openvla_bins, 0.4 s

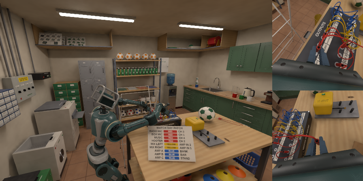R 369 288 1303, 59 59 55, 55 20 -81, 12. L 208 307 1634, 60 60 53, 53 20 -82, 13. Base. Camera 862, -1 -97 -23

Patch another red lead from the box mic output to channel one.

128 129 128 128 128 128 2 127 132 129 128 127 125 0 128 128 128
